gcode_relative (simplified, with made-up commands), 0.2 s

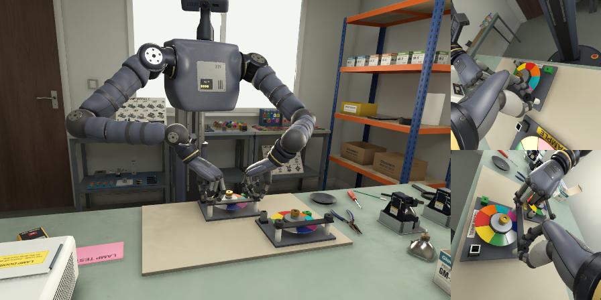R 403 -131 80, -1 1 -100, 64 77 0, 16, tips 17 31 124, 24 59 125, 7 65 125, -10 43 56, -22 42 51. L 438 23 80, 0 0 -100, 76 65 0, 17, tips 15 -31 124, 24 -62 125, 7 -64 126, -10 -43 56, -22 -41 51. Base. Camera 1148 -489 444, -85 47 -24, 47 88 3

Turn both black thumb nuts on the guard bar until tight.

T1 G91 G1 X0.5 Y0.4 Z0.4 A0.0 B-0.5 C-7.6 S0.0
T1 M100 (thumb) -1.6 -1.4 1.1
T1 M100 (middle) -0.6 -2.4 -0.8
T2 G91 G1 X0.5 Y-0.7 Z0.1 A0.0 B0.5 C-7.5 S1.9
